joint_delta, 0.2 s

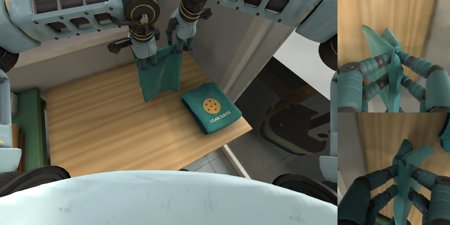R joints 106 22 -96 84 95 -70 -148, 569 -7 269, 32 24 -92, -79 -46 -40, 2, tips 18 3 127, 19 21 129, -19 19 131, -19 1 129. L joints 102 31 -89 107 -101 98 104, 494 101 261, 35 16 -92, 80 46 39, 1, tips 19 10 128, 19 -7 126, -19 -9 127, -19 11 128. Torso joints 659. Base. Camera 119 2 580, 47 1 -88, 3 -100 0

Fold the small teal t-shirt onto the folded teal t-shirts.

R498545492492510514446498t500524481i500461476m500454467r500538461 L498421494421482489497499t500475484i500532476m500535473r500462472 B500500500
